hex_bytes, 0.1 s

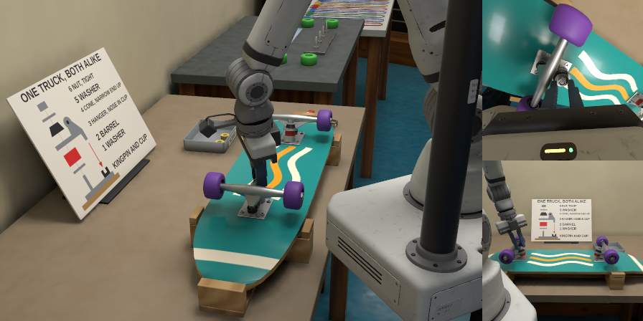R 21 531 1047, 7 97 25, -28 -22 93, 18. Base. Camera 1489, -1 43 90, 100 3 0

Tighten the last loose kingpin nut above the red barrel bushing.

7F780A7E87FA800604D78800800800
